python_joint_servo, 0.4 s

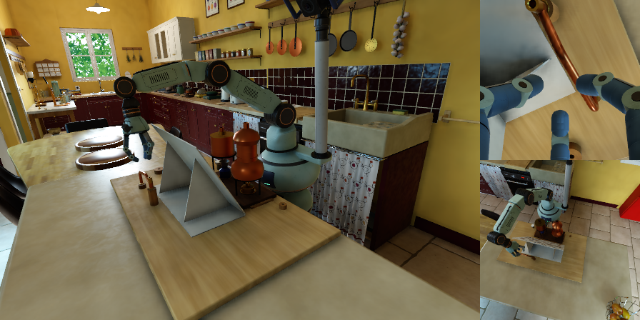R joints 7 47 50 12 82 50, 635 -28 177, -4 19 -98, 51 -84 -19, 35, tips 0 -26 147, 22 13 147, -22 13 147. Torso joints 308. Base. Camera 815 935 477, -50 -79 -34, -84 55 -4
arm.servo_j([0.118, 0.813, 0.873, 0.201, 1.434, 0.879])
arm.gripper.move(0.035)
arm.move_thumb(0.000, -0.026, 0.147)
arm.move_index(0.022, 0.013, 0.147)
arm.move_middle(-0.022, 0.013, 0.147)
torso.move(0.308)
base.move(0.000, 0.000, 0.000)

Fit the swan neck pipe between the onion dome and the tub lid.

arm.servo_j([0.118, 0.823, 0.929, 0.202, 1.365, 0.867])
arm.gripper.move(0.036)
arm.move_thumb(0.000, -0.025, 0.147)
arm.move_index(0.023, 0.013, 0.147)
arm.move_middle(-0.023, 0.013, 0.147)
